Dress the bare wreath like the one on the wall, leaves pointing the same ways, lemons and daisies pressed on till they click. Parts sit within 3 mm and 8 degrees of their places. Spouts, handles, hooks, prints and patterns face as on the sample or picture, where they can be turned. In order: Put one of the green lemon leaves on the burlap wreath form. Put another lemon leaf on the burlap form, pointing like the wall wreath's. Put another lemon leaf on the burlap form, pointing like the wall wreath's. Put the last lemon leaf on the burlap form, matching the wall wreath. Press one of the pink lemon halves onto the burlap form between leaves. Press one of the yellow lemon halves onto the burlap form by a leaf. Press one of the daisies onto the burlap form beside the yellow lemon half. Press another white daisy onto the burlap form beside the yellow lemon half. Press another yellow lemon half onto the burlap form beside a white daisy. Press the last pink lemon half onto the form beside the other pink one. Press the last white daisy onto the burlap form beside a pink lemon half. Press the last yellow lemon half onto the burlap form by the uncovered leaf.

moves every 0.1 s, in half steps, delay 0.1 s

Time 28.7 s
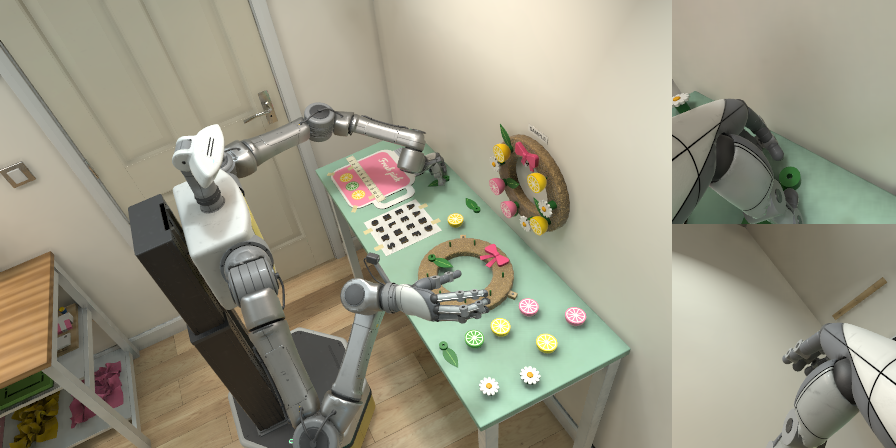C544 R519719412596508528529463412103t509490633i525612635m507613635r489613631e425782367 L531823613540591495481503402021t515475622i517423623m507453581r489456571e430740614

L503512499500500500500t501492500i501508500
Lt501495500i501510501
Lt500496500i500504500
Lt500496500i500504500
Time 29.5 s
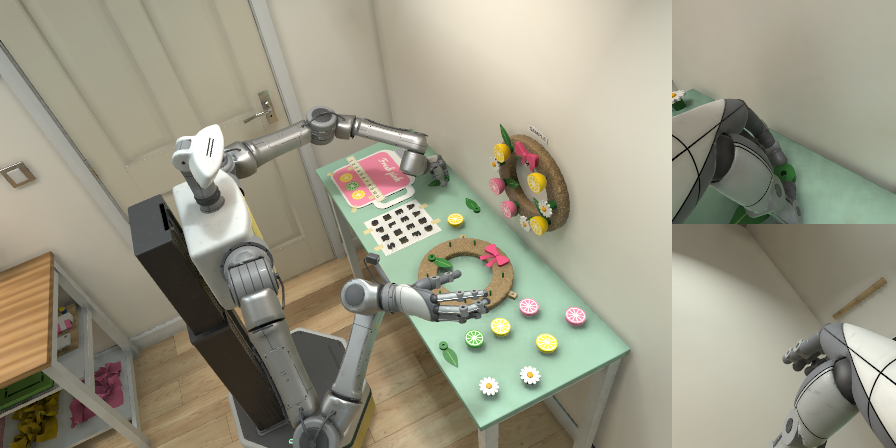C544 R519718412596508528529463412103t509490633i525612635m507613635r489613631e425782367 L532825613540591496481504402009t517468621i518433623m507453578r489456570e431742612

L494486490t500493499m500500497r500500497
L490474473500502500500t500494499i501505498m500500497r500500497
L483466446500504500500t500497499i500503499m500500497r500500497
L477466421500506500500i500502500m500500497r500499497
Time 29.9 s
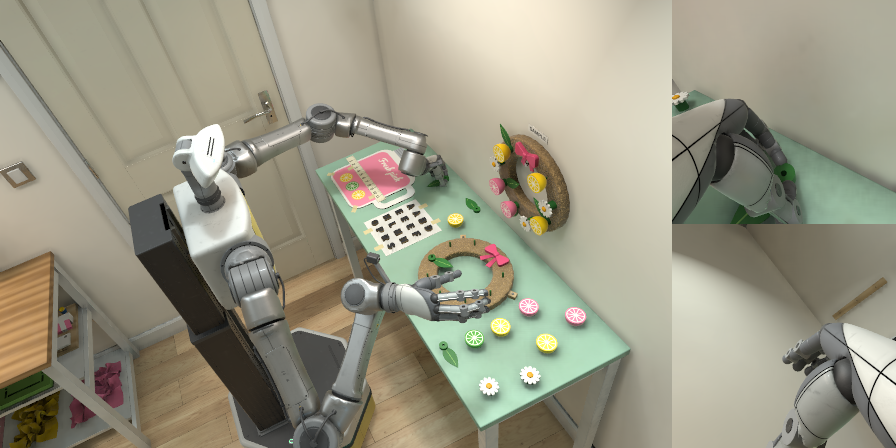C544 R519718412596508528529463412103t509490633i525612635m507613635r489613631e425782367 L530822609540591496481504402008t517467622i518433623m507453574r489456566e431740612

L475470404500506500500t500497499m500500497
L473476396500506500500t500496499i501504499r500499498
L469478394500508500500t500496499i501505498m500499498
L469480394499508502500t500495499i501506498m500499498r500499498
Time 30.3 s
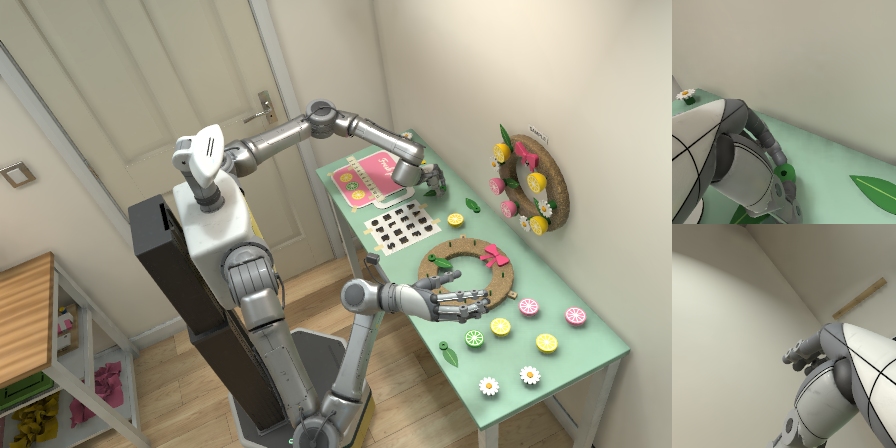C544 R519719412596508528529463412103t509490633i525612635m507613635r489613631e425782367 L525816588541591494476504403009t517467622i518433624m507453571r489455563e433735611

L469482394499506502500t500494498i501507497m500499498
L471484392500506500500t500493498m500500498r500499498
L471484392500506500500t500493498
L469484394499506502500t500492498i501507497m500500499
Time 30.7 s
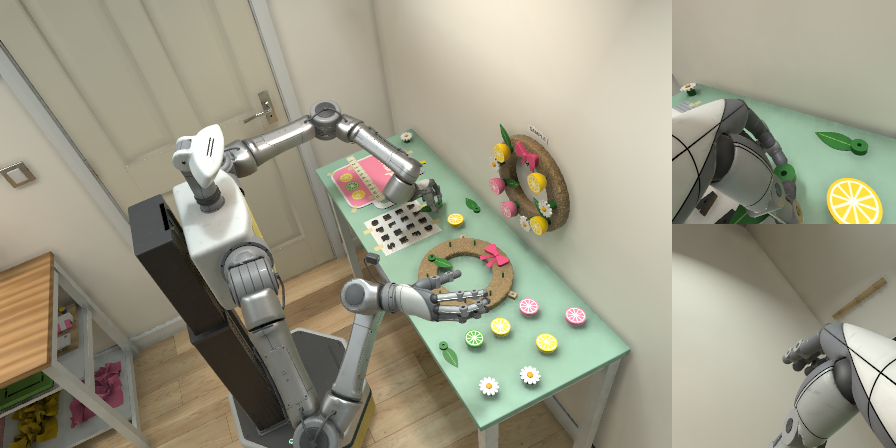C544 R519718412596508528529463412103t509490633i525612635m507613635r489613631e425782367 L519812565541591492471504404009t517467622i518434623m507452568r489454561e438732604

L469486394499506502500t500494499i501506498
L471486395500508500500t500495499i501505498e526508443
L469488394500508500500t500495499i501504499
L469490394500506500500t500497499i500503499m500500501r500500501
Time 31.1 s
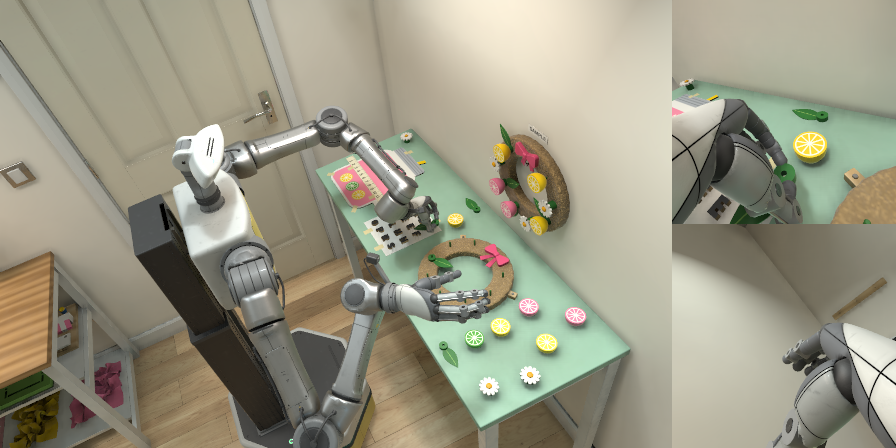C544 R519718412596508528529463412103t509490633i525612635m507613635r489613631e425782367 L513810542540591490467504406009t517467622i518433623m507452568r489454560e443732593

L471490395500506500500t500497499m500501503r500501502
L471490395500506500500t500497499r500501503
L469492394497506501500m500500503
L470498397497506501500
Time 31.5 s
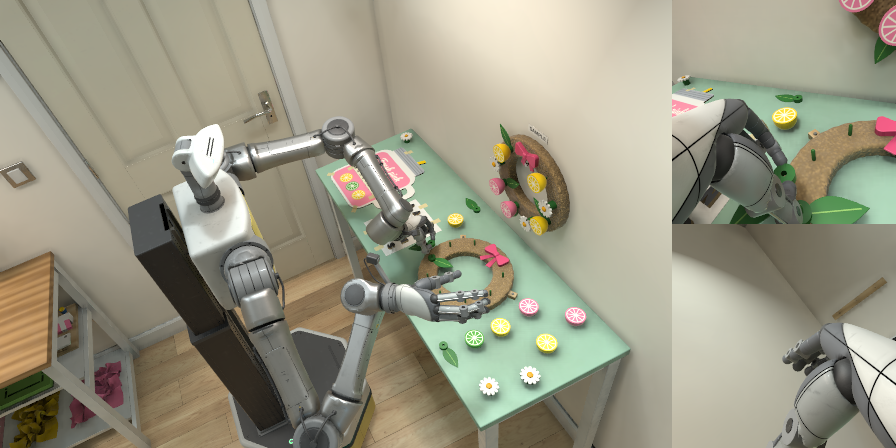C544 R519719412596508528529463412103t509490633i525612635m507613635r489613631e425782367 L507808519539591488462504407009t517468622i518433624m507452571r489455563e449733577

L473502408500508500500
L478506422500508500500
L484514449
L490518473498504499500
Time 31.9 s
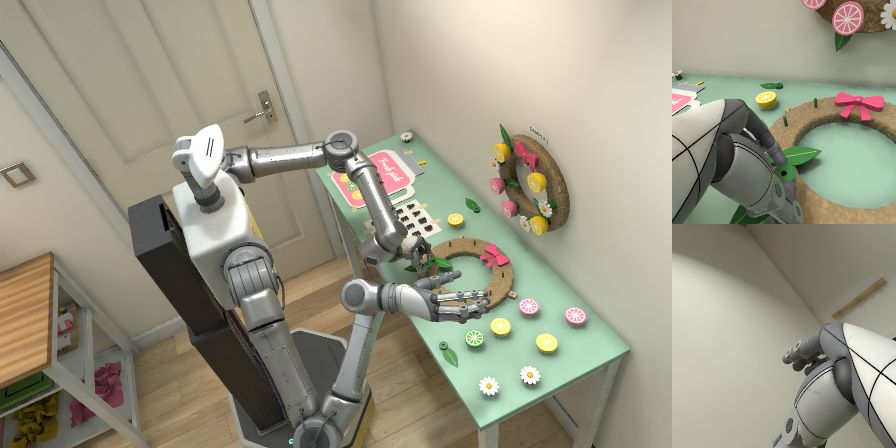C544 R519719412596508528529463412103t509490633i525612635m507613635r489613631e425782367 L502809500538591486458504409009t517468622i518433624m507452572r489455563e451734562

L494512490
hold
hold
hold
L496498502501494503500t500497500m500501501r500501501
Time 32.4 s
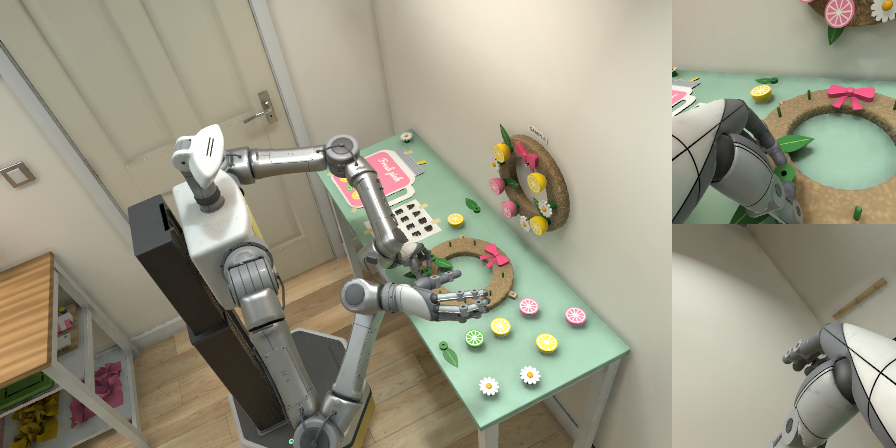C544 R519718412596508528529463412103t509490633i525612635m507613635r489613631e425782367 L501812497538591485457503410009t517468622i518433624m507452572r489455563e451736559

L496500502502490504500
L497502501502490504500r500500501
L497504501t500497499i500503499r500500501e499512490
L497506501502498501500e499512495
